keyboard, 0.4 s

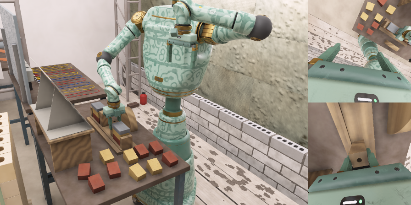R -198 715 1267, 1 100 -1, 84 0 55, 40. L 118 296 1080, -1 100 0, -75 0 67, 110. Base. Camera 800, 1 41 91, 100 -2 0

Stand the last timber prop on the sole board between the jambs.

R> f5 z15
